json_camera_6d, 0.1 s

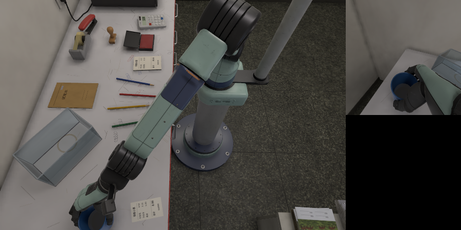R -219 301 581, 2 88 48, -100 3 -2, 65, tips 16 9 125, 21 87 126, 4 89 125, -13 86 122, -28 87 109. Camera 1529, 0 -50 -87
{"arm": {"position": [-0.219, 0.301, 0.581], "rotation": [0.032, 0.479, -0.877, -0.999, 0.031, -0.020], "gripper": 0.065, "thumb": [0.016, 0.009, 0.125], "index": [0.021, 0.087, 0.126], "middle": [0.004, 0.089, 0.125], "ring": [-0.013, 0.086, 0.122], "little": [-0.028, 0.087, 0.109]}}

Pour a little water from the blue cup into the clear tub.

{"arm": {"position": [-0.219, 0.296, 0.572], "rotation": [0.031, 0.478, -0.878, -0.999, 0.031, -0.019], "gripper": 0.049, "thumb": [0.017, 0.046, 0.117], "index": [0.020, 0.066, 0.124], "middle": [0.004, 0.074, 0.123], "ring": [-0.013, 0.080, 0.121], "little": [-0.028, 0.084, 0.109]}}
